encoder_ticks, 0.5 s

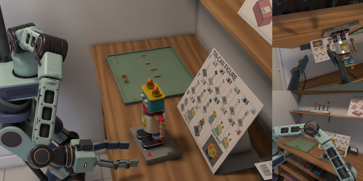R joints 68 70 -31 72 101 98 42, 347 -563 130, 95 14 -27, -15 99 -2, 80. Torso joints 345. Base. Camera 222 -1551 1012, 14 83 -54, 98 -18 -4
2817,2843,1695,2865,3193,3168,2523,80,345,0,0,2048

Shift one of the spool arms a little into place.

done
